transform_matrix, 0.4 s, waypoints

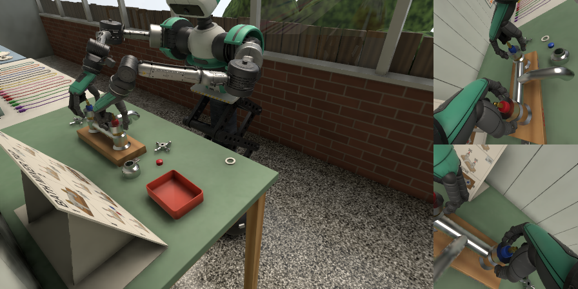R 616 -92 963, -1 0 -100, 100 1 -1, 50, tips 15 14 125, 24 79 126, 6 79 126, -10 40 63, -22 39 58. L 617 89 963, 0 2 -100, -52 86 2, 49, tips 15 -14 124, 23 -78 125, 6 -79 126, -10 -40 64, -22 -40 57. Base. Camera 943 839 1380, -61 -56 -56, -66 75 -4
right matrix: -0.007 1.000 -0.011 0.616 1.000 0.007 -0.001 -0.092 -0.001 -0.011 -1.000 0.963; gripper: 0.050; thumb: 0.015 0.014 0.125; index: 0.024 0.079 0.126; middle: 0.006 0.079 0.126; ring: -0.010 0.040 0.063; little: -0.022 0.039 0.058
left matrix: -0.856 -0.516 -0.003 0.617 -0.516 0.856 0.021 0.089 -0.008 0.019 -1.000 0.963; gripper: 0.049; thumb: 0.015 -0.014 0.124; index: 0.023 -0.078 0.125; middle: 0.006 -0.079 0.126; ring: -0.010 -0.040 0.064; little: -0.022 -0.040 0.057
base: 0.000 0.000 0.000

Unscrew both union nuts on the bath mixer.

right matrix: 0.708 0.706 -0.012 0.617 0.706 -0.708 -0.004 -0.092 -0.011 -0.006 -1.000 0.963; thumb: 0.014 0.015 0.125; ring: -0.010 0.040 0.065; little: -0.021 0.039 0.059
left matrix: -0.969 0.246 -0.001 0.617 0.246 0.969 0.004 0.088 0.002 0.004 -1.000 0.963; ring: -0.010 -0.040 0.066; little: -0.022 -0.040 0.059
